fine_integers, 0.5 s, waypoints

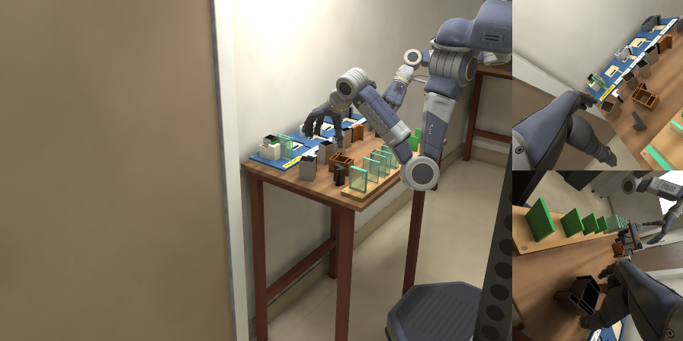R 446 -148 65, 37 15 -91, -39 92 -1, 56, tips 15 -2 125, 15 95 126, 6 43 74, -10 40 66, -22 39 60. L 387 338 178, 0 0 -100, -97 26 0, 96, tips 15 12 123, 21 -106 124, 4 -106 125, -13 -107 122, -28 -104 102. Base. Camera -464 1627 880, 59 -66 -46, -76 -65 -3
44628,-14785,6530,-5493,26754,1087,5614,1498,-169,12451,1511,9548,12561,638,4340,7394,-998,3998,6584,-2162,3865,5973,38743,33802,17842,19128,-24864,24,9600,1506,1199,12309,2109,-10567,12423,401,-10621,12530,-1253,-10689,12155,-2814,-10438,10221,0,0,0

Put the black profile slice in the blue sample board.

44780,-14655,3730,-5458,26731,1185,4902,1507,408,12475,1516,9045,12554,639,4348,7365,-1003,3989,6586,-2112,3918,5932,38798,33858,17786,19301,-24727,-2,9600,1506,1199,12309,2109,-10567,12423,401,-10621,12530,-1253,-10689,12155,-2814,-10438,10221,-15,47,1
